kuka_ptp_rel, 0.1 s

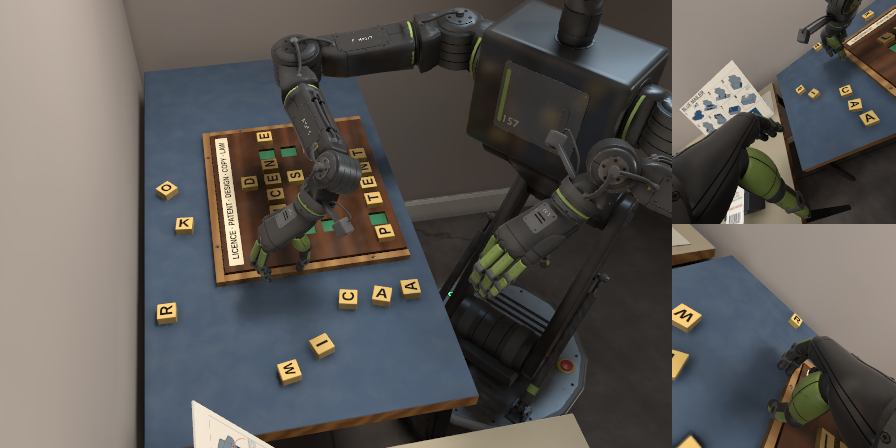R joints 85 42 -94 102 48 -87 96, 544 -216 70, -1 0 -100, 84 -54 -1, 43, tips 15 18 124, 24 76 125, 6 76 125, -10 41 66, -22 39 58. L joints 99 58 -79 131 79 -74 46, 403 142 220, 1 0 -100, -87 50 -1, 96, tips 15 12 123, 21 -106 124, 4 -106 125, -13 -107 122, -28 -104 102. Torso joints 363. Base. Camera 1100 395 1016, -53 -46 -71, -66 75 0

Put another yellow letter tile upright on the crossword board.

R: PTP_REL {A1 0.39, A2 -5.44, A3 -0.50, A4 -6.53, A5 0.45, A6 1.26, A7 -0.88}
